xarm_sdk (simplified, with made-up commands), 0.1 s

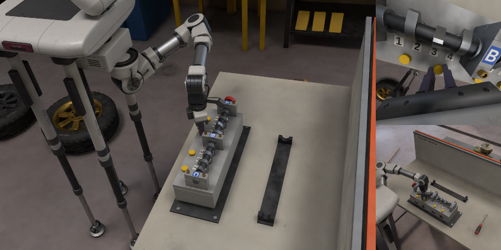R 575 -85 958, 0 0 -100, 51 -86 0, 22. Base. Camera 1005 -1088 1997, -32 66 -68, 93 34 -11
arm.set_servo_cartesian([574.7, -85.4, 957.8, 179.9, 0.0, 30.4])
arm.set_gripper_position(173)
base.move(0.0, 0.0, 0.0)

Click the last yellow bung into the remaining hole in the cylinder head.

arm.set_servo_cartesian([574.9, -85.2, 944.8, 180.0, 0.1, 30.3])
arm.set_gripper_position(95)
base.move(0.1, 0.0, 0.0)
